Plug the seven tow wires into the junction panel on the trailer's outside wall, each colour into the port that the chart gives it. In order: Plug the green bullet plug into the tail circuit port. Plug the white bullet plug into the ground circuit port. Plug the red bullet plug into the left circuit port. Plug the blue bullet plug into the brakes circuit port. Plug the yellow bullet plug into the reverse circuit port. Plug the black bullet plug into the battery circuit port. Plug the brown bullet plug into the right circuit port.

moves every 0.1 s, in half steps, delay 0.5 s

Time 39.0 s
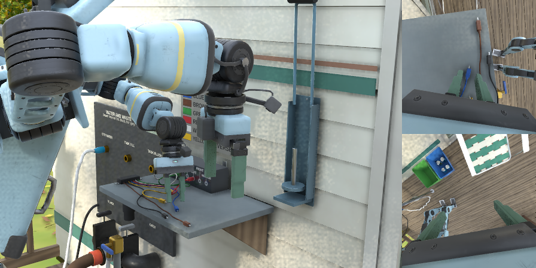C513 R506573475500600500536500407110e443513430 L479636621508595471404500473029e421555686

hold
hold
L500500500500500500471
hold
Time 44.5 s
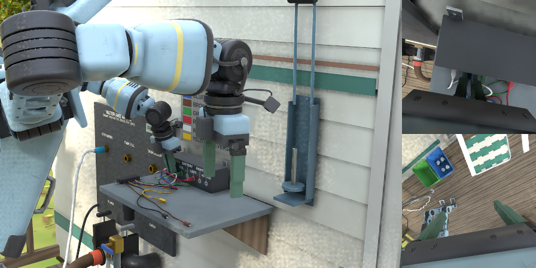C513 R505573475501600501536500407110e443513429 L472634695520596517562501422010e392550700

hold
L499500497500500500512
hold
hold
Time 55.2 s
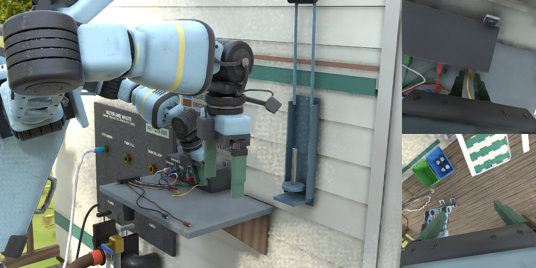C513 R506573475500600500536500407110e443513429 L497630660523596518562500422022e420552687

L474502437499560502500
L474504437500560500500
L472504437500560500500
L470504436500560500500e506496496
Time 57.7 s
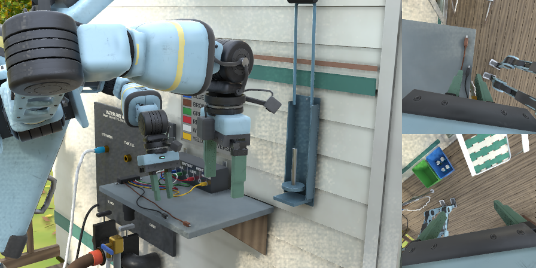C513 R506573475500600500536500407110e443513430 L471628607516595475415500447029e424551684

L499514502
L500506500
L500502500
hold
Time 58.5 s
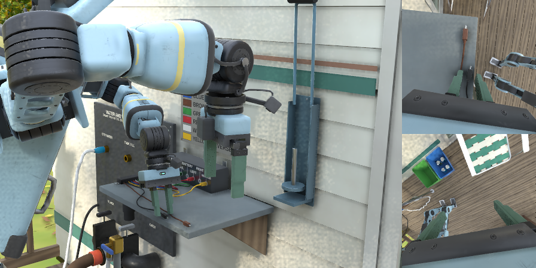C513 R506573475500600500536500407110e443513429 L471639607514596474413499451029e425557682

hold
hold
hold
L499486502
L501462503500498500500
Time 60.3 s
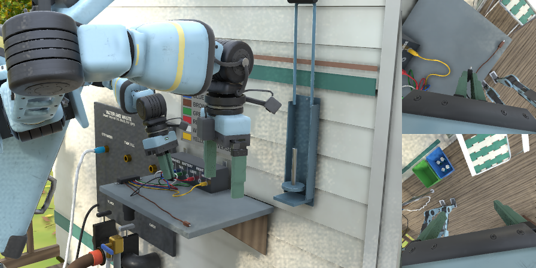C513 R506573475500600500536500407110e443513429 L474617632527596488461500408010e408545695

L508496583500448500500e479496508
L509506581500448500500e487500505
L507522580500448500500
L508538570501452498500
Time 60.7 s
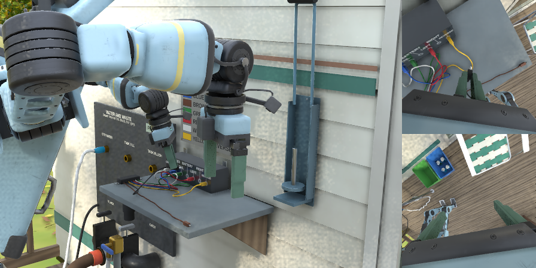C513 R506573475500600500536500407110e443513430 L477615650530595499499500400010e401544698

L505564557503456499500
L505572537502468501500
L505562518500486500500
L504544506
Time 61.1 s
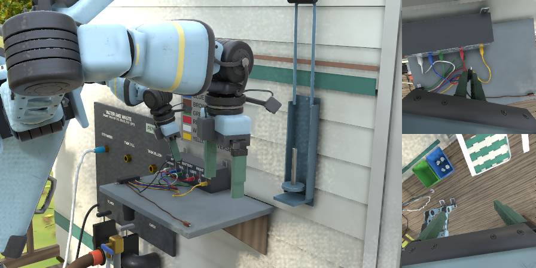C513 R506573475500600500536500407110e443513430 L478615666528596509533500406010e398544699

L501528503
L500514500500500500500
L500506500
L500502500
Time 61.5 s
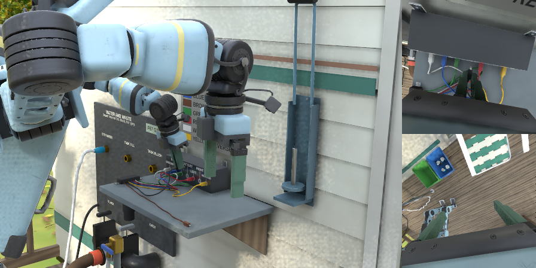C513 R506573475500600500536500407110e443513430 L480628679523596519562500421010e400551698

hold
hold
L505500504
L510500507
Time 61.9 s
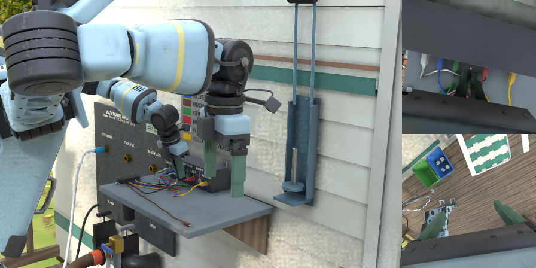C513 R506573475500600500536500407110e443513429 L480633679523595518562500421010e401552697

L514500508e511494496
L514500508
L517500512
L519500515
L523500517
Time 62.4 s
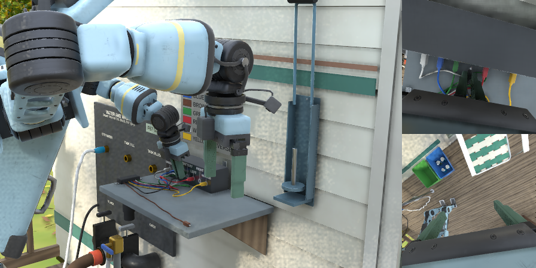C513 R506573475500600500536500407110e443513430 L481634680523595518562500421010e401553697

L526500521
hold
L521500516
hold
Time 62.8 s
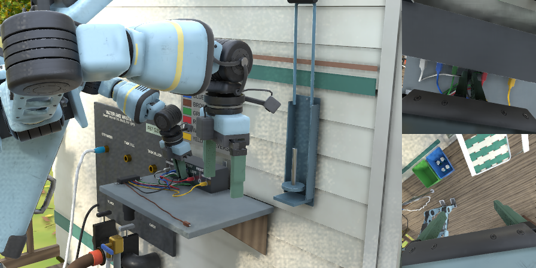C513 R505573475501600501536500407110e443513429 L482634681522596518562500422010e403552696

hold
L515500511
L509502509
L504502502
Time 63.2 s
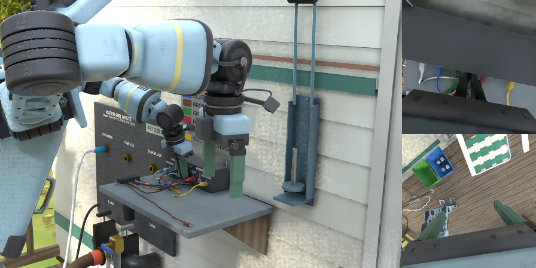C513 R505573475501600501536500407110e443513429 L483634681521596517562500422010e404552696

L498502499
hold
L499500497
hold
hold
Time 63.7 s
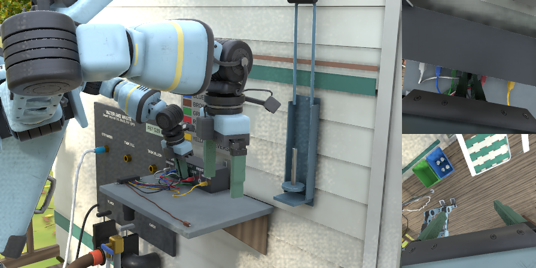C513 R506573475501600501536500407110e443513429 L483634681522596518562500422010e403552696

L497500497500500500512
hold
hold
hold
L496488498
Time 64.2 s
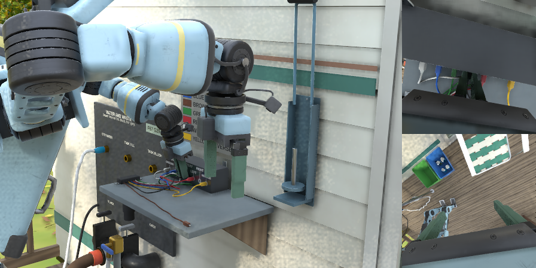C513 R506573475500600500536500407110e443513430 L483634681523595519562500422010e403552697

L490466493
L485446475500510500507
L484434449500528500500e486466507
L489446423500544500500
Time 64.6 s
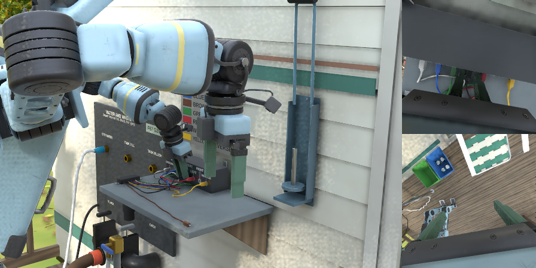C513 R506573475500600500536500407110e443513429 L482634681523595519562500422022e402552697

L500474403500554500500
L509498394499556502500
L514504392499558502500e549498479
L512504391500558500500e550496477
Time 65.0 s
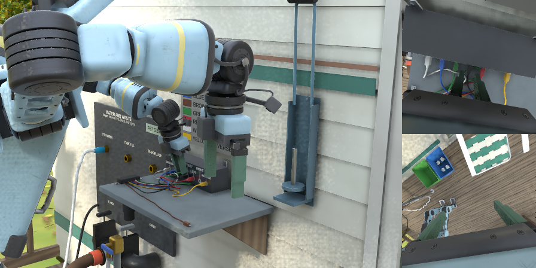C513 R506573475500600500536500407110e443513429 L480627678524595518560500420024e400550698

L510502390500558500500e552500473
L510504392499558502500e557502467
L510504392499558502500e559500463
L510504392500558500500
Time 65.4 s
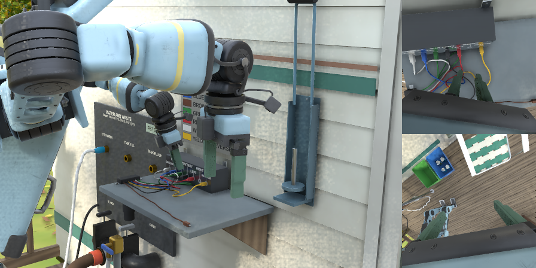C513 R506573475500600500536500407110e443513429 L481620656529595507521500402029e406546696

L510502392500558500500
L510504392499558502500
L509506394499558502500e559504443
L507512402498550499500e555506442
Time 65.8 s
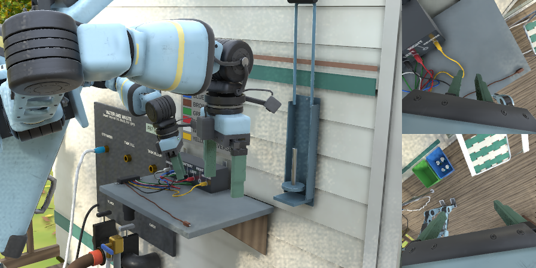C513 R506573475500600500536500407110e443513429 L483621635529596495483501401029e415546691

L508520416498532499500
L505524441500516500500
L504518471
L501514494
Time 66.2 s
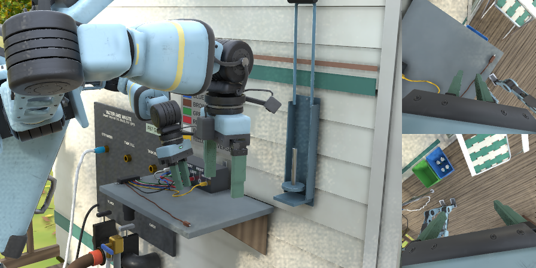C513 R506573475500600500536500407110e443513430 L485622612524596484443500418029e428548681

hold
hold
L500500500
hold
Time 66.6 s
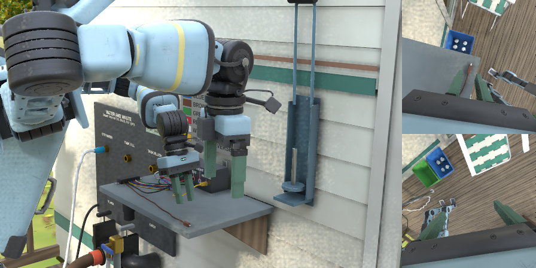C513 R506573475500600500536500407110e443513430 L487626593519596478423500436029e439551669

hold
L500510500500502500500
L500522500500504500500
L500532500500506500500
L500538500500508500500
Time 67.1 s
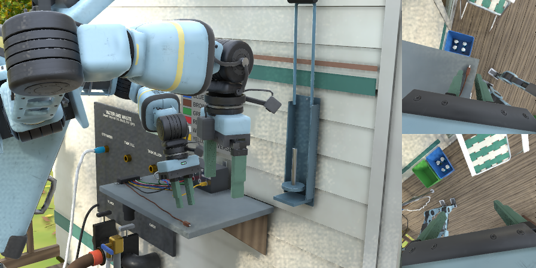C513 R506573475500600500536500407110e443513430 L487627593519596478423500436029e438551669

L500540500
L501538498
L500526500
L500514500
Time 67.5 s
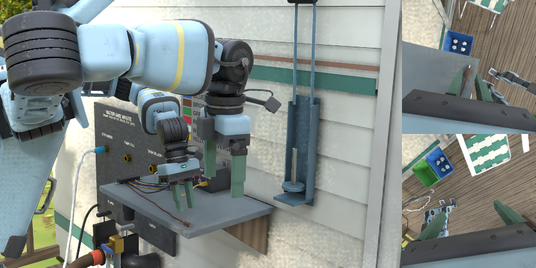C513 R506573475500600500536500407110e443513430 L487631593518596477421500438029e438554668

hold
L500502500
hold
hold
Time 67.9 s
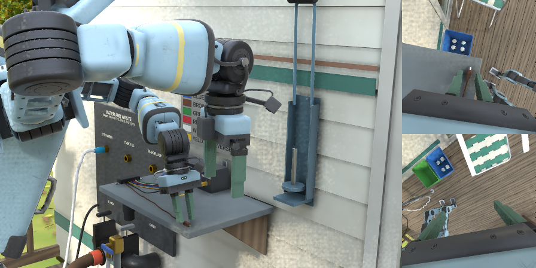C513 R506573475500600500536500407110e443513430 L487639593518596477420500440029e439559667

hold
L500500500500502500471
hold
hold
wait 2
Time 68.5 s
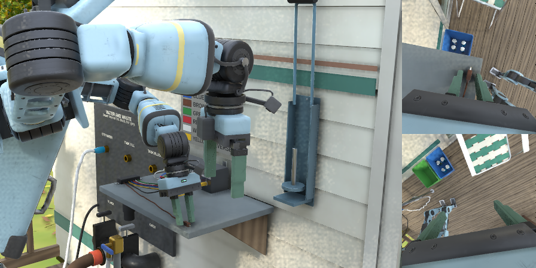C513 R506573475500600500536500407110e443513430 L487640593518596477420500440029e439559667

hold
L500486500500498500500e501486503
L501460503500496500500e499470508
L501440516500486500500e492462518
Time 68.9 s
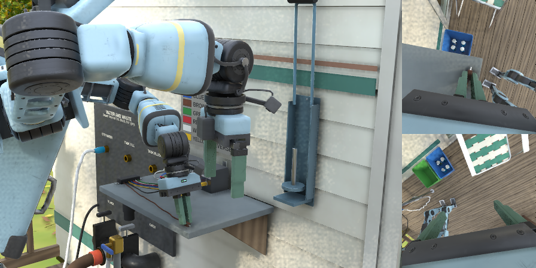C513 R506573475500600500536500407110e443513430 L487640593518596476419500441010e439559667

L500432533500466500500e482460529
L501440551499452502500e474466539
L501454566500448500500e468470542
L500472577500448500500e462480544
L501484584500446500500e461488542
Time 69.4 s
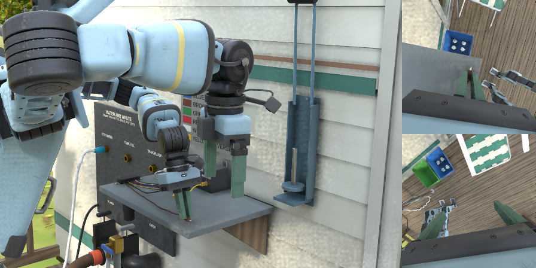C513 R506573475500600500536500407110e443513429 L487632594519596477423500437010e438554669

L500492586500446500500e460494539
L500496586500446500500e462496535
L500496586500446500500e464496532
L498498587502446501500
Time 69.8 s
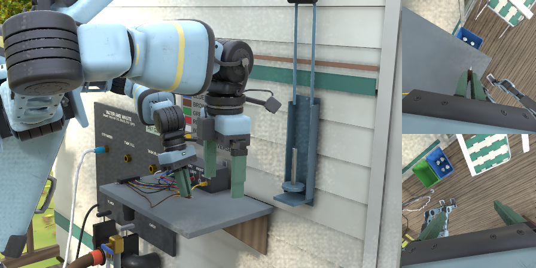C513 R506573475500600500536500407110e443513429 L487622608526595485451500413010e431548678

L498500587502448501500
L498504587500448500500
L497510584500446500500
L497516584502446501500e475504515
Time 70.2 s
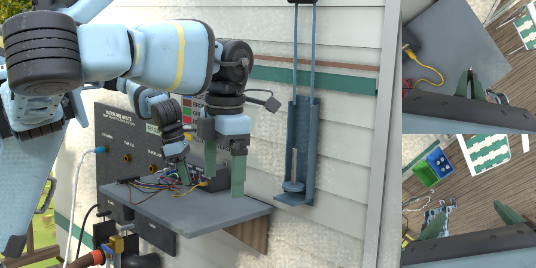C513 R506573475500600500536500407110e443513429 L487621624529596495485499401010e425547684

L499530579503448499500e482508510
L500550572501452498500e489520506
L507556562500464500500
L522542548500484500500
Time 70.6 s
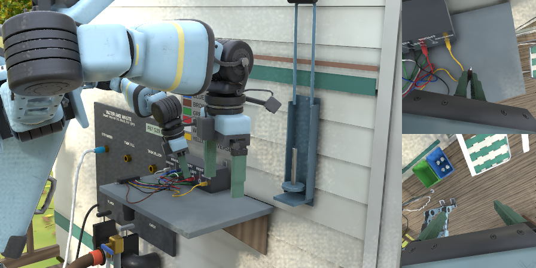C513 R506573475500600500536500407110e443513430 L486621643528596506525499403010e417547690

L526524529500496500500
L519512515
L512504508
hold
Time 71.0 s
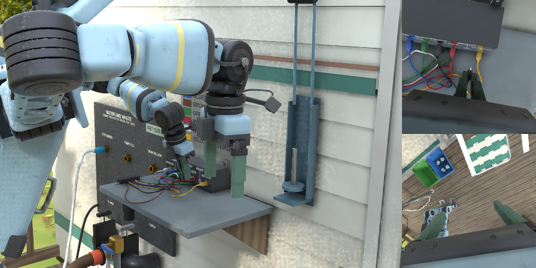C513 R506573475500600500536500407110e443513429 L486630659524596517559500419010e413550692

L502500501
hold
hold
hold
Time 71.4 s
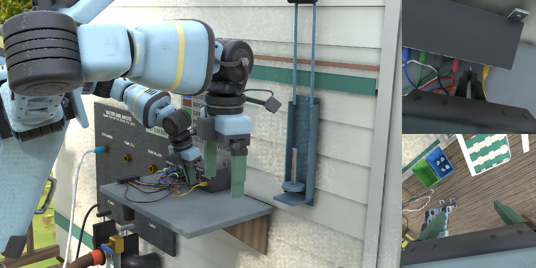C513 R506573475500600500536500407110e443513430 L491634666523596518562500422010e414554691

L505498504
L509498509
L513498510
L513498510
L513498510503500499500
L518498515
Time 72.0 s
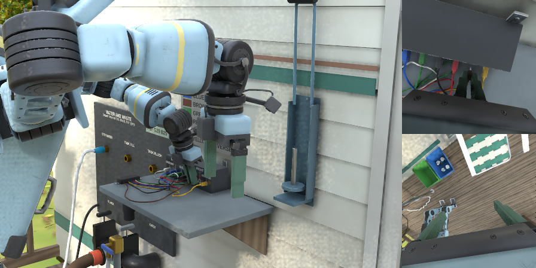C513 R506573475500600500536500407110e443513430 L491634666523596518562500421010e414554690

L523500517
L525500518
L521500516
hold
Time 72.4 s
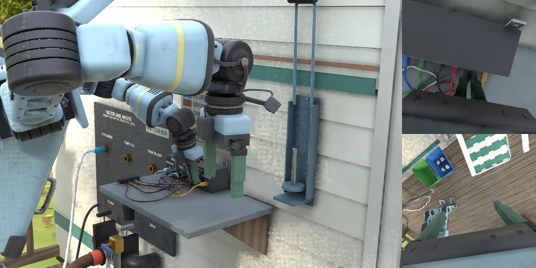C513 R505573475500600500536500407110e443513430 L492634667522596517562500421010e416554690

hold
L513500510
L508502506
L504502502
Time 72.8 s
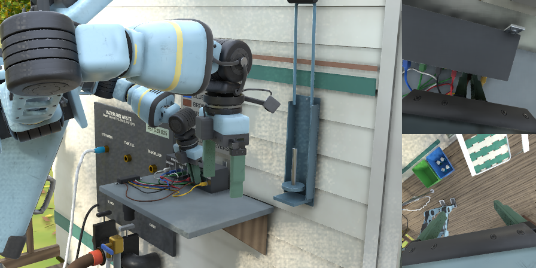C513 R505573475501600501536500407110e443513430 L494634668521596518562501422010e416554689

L498502499
L497500497
hold
hold
hold
